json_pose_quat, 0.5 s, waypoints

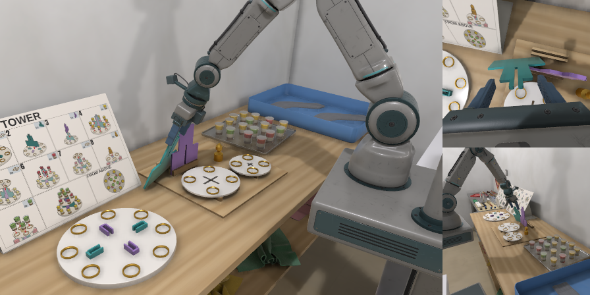R 614 101 171, 40 5 -92, 13 -99 0, 76. Camera 30 962 630, 41 -81 -43, -88 -47 6
{"arm": {"position": [0.614, 0.101, 0.171], "rotation": [0.014, -0.976, -0.065, -0.205], "gripper": 0.076}}

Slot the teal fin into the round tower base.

{"arm": {"position": [0.629, 0.104, 0.137], "rotation": [0.014, -0.978, -0.061, -0.200]}}
